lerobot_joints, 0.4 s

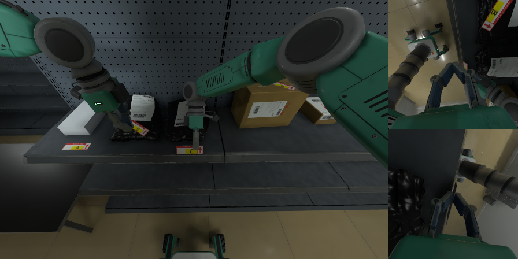R joints 107 -9 38 65 -19 -77 -51, 459 -6 21, -53 -1 -85, -85 -1 53, 1. L joints 134 41 54 121 -60 -64 -25, 409 198 182, 0 -14 -99, 100 1 0, 0. Torso joints 333. Base. Head 0 45. Camera 126 3 458, 70 0 -71, 0 -100 0
{"right_j1.pos": 107.1, "right_j2.pos": -9.1, "right_j3.pos": 38.2, "right_j4.pos": 64.9, "right_j5.pos": -19.1, "right_j6.pos": -77.4, "right_j7.pos": -51.0, "right_grip.pos": 1, "left_j1.pos": 133.6, "left_j2.pos": 41.1, "left_j3.pos": 54.5, "left_j4.pos": 121.0, "left_j5.pos": -60.4, "left_j6.pos": -64.5, "left_j7.pos": -25.3, "left_grip.pos": 0, "t1.pos": 332.7, "forward.pos": 0.0, "left.pos": 0.0, "turn_left.pos": 0.0, "pan.pos": -0.1, "tilt.pos": 45.0}

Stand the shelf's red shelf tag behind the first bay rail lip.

{"right_j1.pos": 106.5, "right_j2.pos": -9.2, "right_j3.pos": 37.9, "right_j4.pos": 66.0, "right_j5.pos": -19.3, "right_j6.pos": -75.7, "right_j7.pos": -50.8, "right_grip.pos": 0, "left_j1.pos": 133.6, "left_j2.pos": 41.1, "left_j3.pos": 54.5, "left_j4.pos": 121.0, "left_j5.pos": -60.4, "left_j6.pos": -64.5, "left_j7.pos": -25.2, "left_grip.pos": 0, "t1.pos": 332.7, "forward.pos": 0.0, "left.pos": -0.1, "turn_left.pos": 0.0, "pan.pos": -0.1, "tilt.pos": 45.0}
